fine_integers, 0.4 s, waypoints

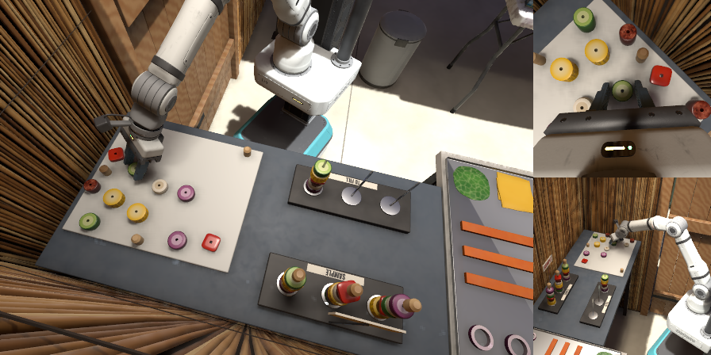R 765 -20 35, 51 -15 -85, -28 -96 0, 44. Camera 857 415 665, -39 -22 -89, -60 80 6
76506,-1995,3468,29144,-4157,8366,4425

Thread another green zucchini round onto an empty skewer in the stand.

76480,-1936,2805,29145,-4157,8363,3825
